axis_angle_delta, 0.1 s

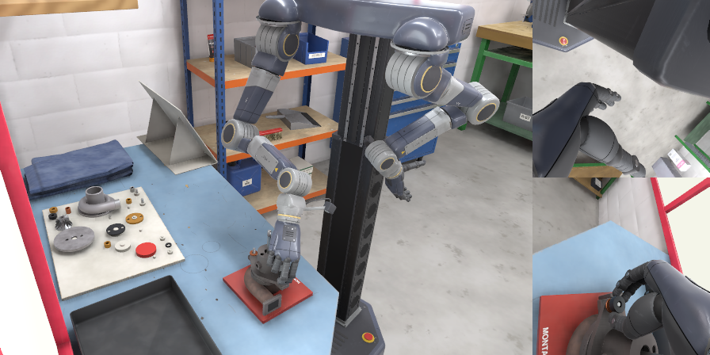R 403 108 101, 13 -14 -98, 73 68 0, 22, tips 15 28 124, 24 65 125, 6 64 125, -10 41 65, -22 39 60. L -147 185 191, -91 39 -14, -2 29 96, 96, tips 15 12 123, 21 -106 124, 4 -106 125, -13 -107 122, -28 -104 102. Base. Camera 1070 609 869, -66 -56 -50, -66 75 3

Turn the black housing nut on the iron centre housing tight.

right position: 0.0 0.0 0.0; rotation: 0.00 0.00 -1.00 24.2; gripper: 0.2; thumb: 0.3 2.0 -0.6; index: -0.2 -1.1 -0.3; middle: -0.1 -0.9 -0.4; ring: 0.0 0.0 -0.3; little: 0.1 0.0 -0.3
left position: 0.0 0.0 0.0
base: 0.0 0.0 0.0
